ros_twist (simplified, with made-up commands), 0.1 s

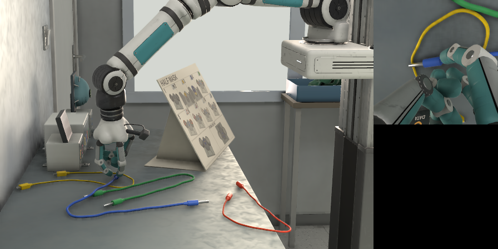R 682 222 33, -5 -17 -98, 100 4 -6, 24, tips 0 31 92, 22 -7 147, 13 18 147, 6 -3 126, 18 3 107. Base. Camera 616 1827 515, -8 -97 -22, -100 8 1

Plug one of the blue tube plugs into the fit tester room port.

twist: {linear: {x: 0.005, y: -0.009, z: -0.036}, angular: {x: 0.00, y: 0.00, z: 0.00}}
gripper: {position: 0.027}
thumb: {thumb_x: 0.000, thumb_y: 0.000, thumb_z: 0.000}
index: {index_x: 0.000, index_y: 0.000, index_z: 0.000}
middle: {middle_x: 0.000, middle_y: 0.000, middle_z: 0.000}
ring: {ring_x: 0.000, ring_y: 0.000, ring_z: 0.000}
little: {little_x: 0.000, little_y: 0.000, little_z: 0.000}
cmd_vel: {linear: {x: 0.000, y: 0.000}, angular: {z: 0.00}}
